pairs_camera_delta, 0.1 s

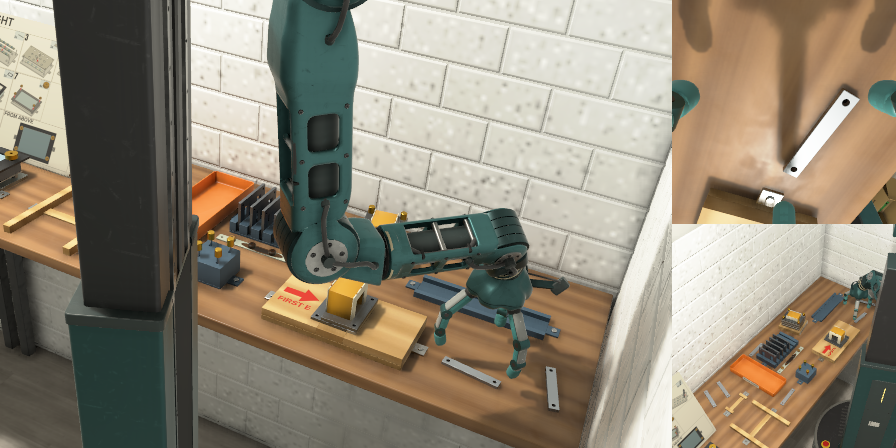R 236 186 1185, -10 85 52, -53 40 -75, 122, tips 0 -69 153, 60 35 152, -60 35 153. Base. Camera 794, 9 -85 -52

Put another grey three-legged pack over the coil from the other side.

position x=-4 y=+19 z=+9 rotation rx=-0.5 ry=+0.5 rz=-0.3 grip=+1 thumb thumb_x=+0 thumb_y=+1 thumb_z=+0 index index_x=+0 index_y=+0 index_z=+0 middle middle_x=+0 middle_y=+0 middle_z=+0 | base forward=+0 left=+0 turn_left=+0.0
